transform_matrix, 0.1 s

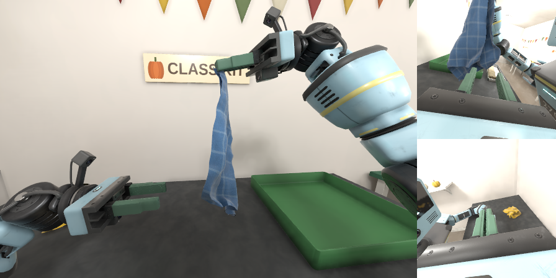R 571 -67 459, -4 98 -21, 100 4 0, 2. L 520 68 207, -3 -100 7, -100 3 2, 44. Base. Head -6 12. Camera 264 -9 369, 97 -10 -20, -10 -99 0
right matrix: -0.012 0.999 -0.041 0.571 0.206 0.043 0.978 -0.067 0.979 0.003 -0.206 0.459; gripper: 0.002
left matrix: 0.021 -0.999 -0.027 0.520 0.070 0.029 -0.997 0.068 0.997 0.019 0.071 0.207; gripper: 0.044
base: 0.000 0.000 0.000
head: -0.100 0.202

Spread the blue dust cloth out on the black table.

right matrix: -0.037 0.986 -0.160 0.564 0.203 0.164 0.965 -0.070 0.979 0.003 -0.206 0.457; gripper: 0.006
left matrix: 0.023 -0.998 -0.063 0.518 0.081 0.065 -0.995 0.062 0.996 0.018 0.083 0.204; gripper: 0.041
head: -0.100 0.203
